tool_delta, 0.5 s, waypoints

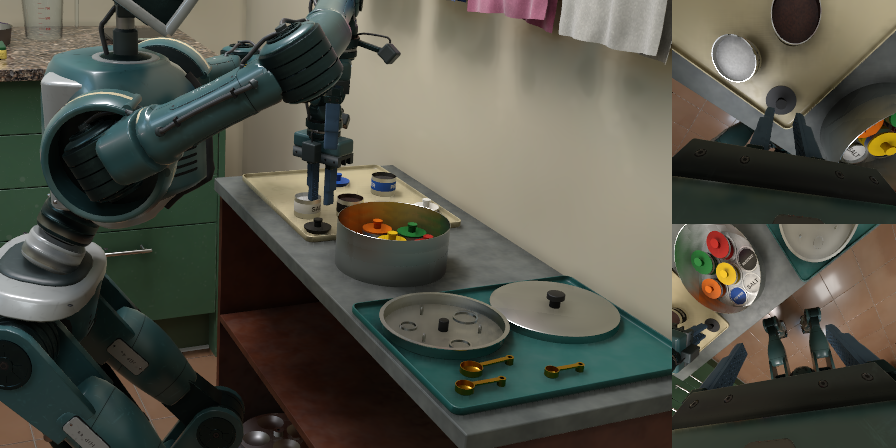R 17 402 1508, 0 100 0, -1 0 -100, 110. L 7 605 1780, 1 100 0, 78 -1 -62, 27. Base. Camera 1441, 2 35 94, 100 -6 0

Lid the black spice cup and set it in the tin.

R500500500 L501495551500500500500 B500500500
